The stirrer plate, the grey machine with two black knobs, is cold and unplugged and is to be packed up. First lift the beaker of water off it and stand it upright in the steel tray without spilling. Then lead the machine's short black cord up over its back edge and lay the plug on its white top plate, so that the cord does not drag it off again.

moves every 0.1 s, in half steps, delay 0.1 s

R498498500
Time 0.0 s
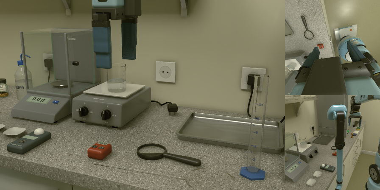C516 R483530401500600500461500408094e378456370

R498498509500496500500
R494498522502492498500
R490498541503484495500
R484498559505476493500
R482500576504470491500
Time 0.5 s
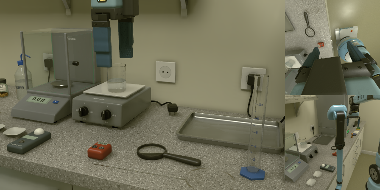C516 R482530409503600502471503404094e376456370

R479500584506466490500
R479500591506464490500
R479500591506464489500
R477500591506464489500
R479498591506462490500
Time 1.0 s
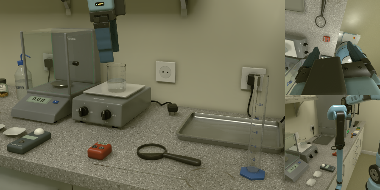C516 R476531431511599509503508400094e375456371

R479500593506462490500
R479500591508464490500
R477502591508464488500
R479502593506464489500
R482504596506464489500
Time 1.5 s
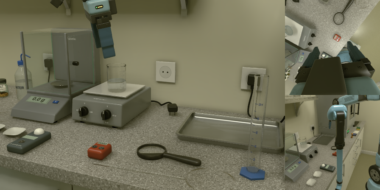C516 R471532455515597518537511408094e378456374

R482506598506464490500
R482510598506464490500
R485512601508464488500
R487514603507464486500
R490516606505464487500
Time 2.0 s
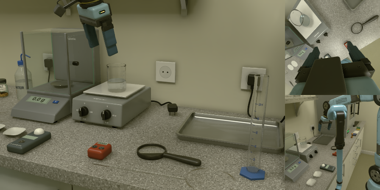C516 R467535481517594528566511425094e387458381

R493520610506464489500
R497526609508466488500
R501530608507468486500
R505532607505470487500
R508536603506474489500e552526562
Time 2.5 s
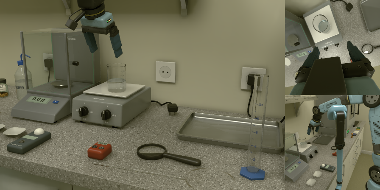C516 R466542510518591538586505449094e402462394

R513536589506478489500
R511528569504484491500
R510520547503490493500
R504510528
hold
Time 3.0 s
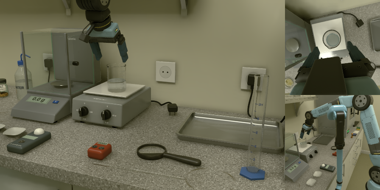C516 R469549527518589543592500460094e410468405

hold
R500498498
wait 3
R500496500
hold
R498496500
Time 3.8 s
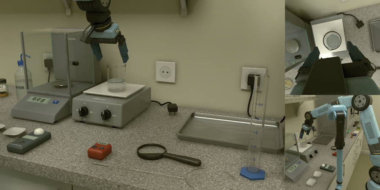C516 R469549527519588543592500460094e411468405

hold
hold
hold
R503510505
R505526513
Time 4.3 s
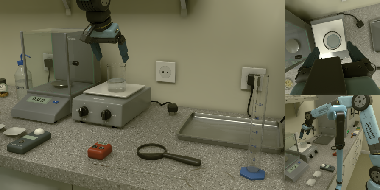C516 R469550527519588543592500460094e411468406

R509542523
R510552528
R513558530
R510556528
R509544523
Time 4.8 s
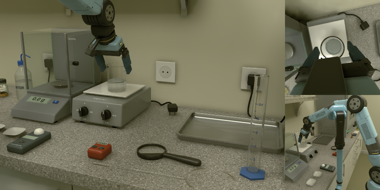C516 R472563534518588543592500460094e417473414

R506530517
R502514508
hold
hold
R500496500500500500495
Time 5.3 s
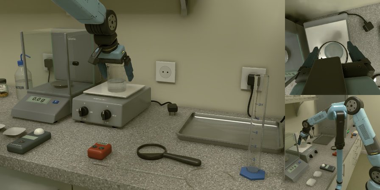C516 R473568536519588543592500460094e419475417

hold
hold
hold
R498498500500500500495
hold
R498498500500500500495
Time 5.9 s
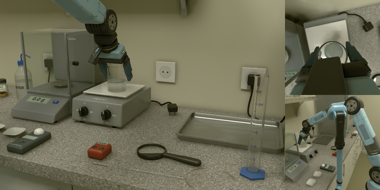C516 R473568536519588543592500460084e419475417

R500498500
R500498500500500500495
hold
R498498500500498500495
hold
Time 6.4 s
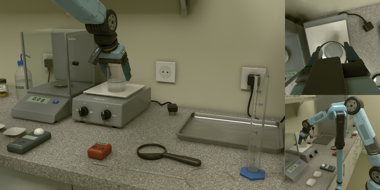C516 R473568536518588543592500460074e419475417

R500496500
R500490500
R500480500
R498470500
R500464500
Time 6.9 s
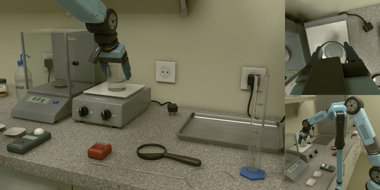C516 R473566536518588543592500461074e419474416

R500468500
R500476500
R498486500
hold
hold
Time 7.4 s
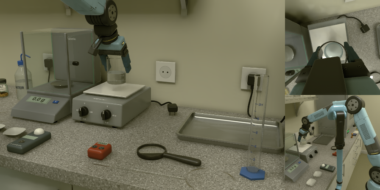C516 R473560536518588543592500461074e418474415

hold
R513496493
R528496486
R546496478
R559496471
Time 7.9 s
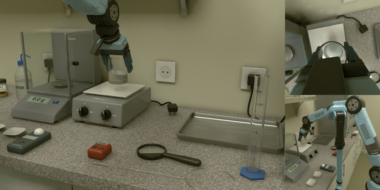C516 R477560534518588543592500461074e420474413

R579494460
R592496453
R600498452
R600504452
R600510450
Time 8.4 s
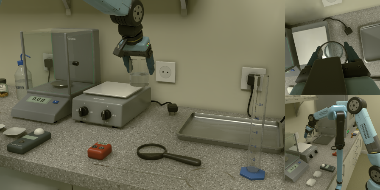C516 R499560523518588543592500461074e431478408

R600514450
R600520452
R598524452500502498500
R598528452
R596528453
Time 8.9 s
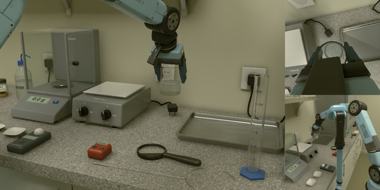C516 R525566510519588543592500461074e446485404

R598530450
R596530453
R591532456
R581532460
R563538468
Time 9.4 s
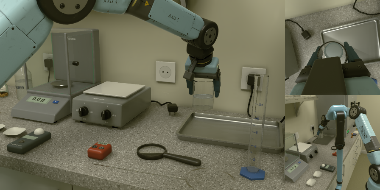C516 R550575498519588543592500460074e461497401

R542548479
R520550489
R507548496
R498536500
R498524500
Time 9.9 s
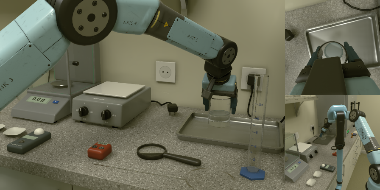C516 R559588494519588543592500460074e467504400

R498514500
R498512500
R498506500
R498502500500500500520
hold
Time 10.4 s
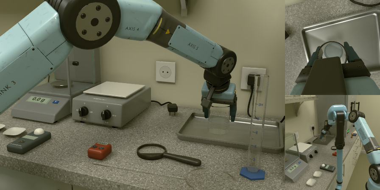C516 R559592494519588543592500460074e467505401

R498500500
hold
hold
hold
hold
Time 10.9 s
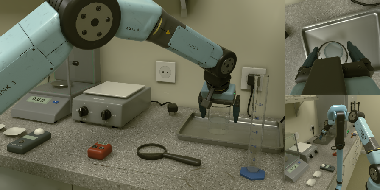C516 R559592494519588543592500460094e467505401

hold
R496484493
R493468485
R488444474
R483428469500498500462
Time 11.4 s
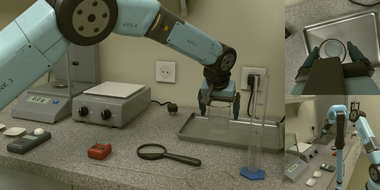C516 R557587492519588543592500460094e465501398

R474410467498496500500
R465412479496492501500
R452440514490482502500
R445476551484472503500
R441502576480468504500
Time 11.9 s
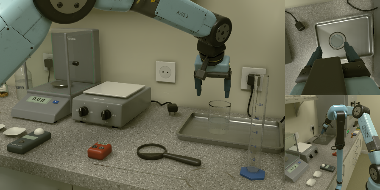C516 R547570492513591539596499472066e458494397

R443508578480468504500
R441516584480468504500
R441520586482470502500
R441524588484474501500
R447528585488478503500
